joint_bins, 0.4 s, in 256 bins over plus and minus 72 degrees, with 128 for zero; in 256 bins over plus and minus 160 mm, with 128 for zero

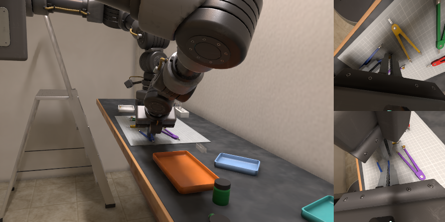R joints 72 41 -110 114 -14 -16 -110, 473 -79 18, 26 70 -67, 94 -35 0, 5. L joints 90 -8 -113 79 -67 4 116, 490 -35 22, 0 0 -100, 89 46 0, 7. Torso joints 743. Base. Camera 105 -786 257, 50 84 -21, 87 -50 6

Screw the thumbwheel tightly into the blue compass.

128 128 128 128 128 128 128 1 137 124 112 132 145 138 46 0 128 128 128 128
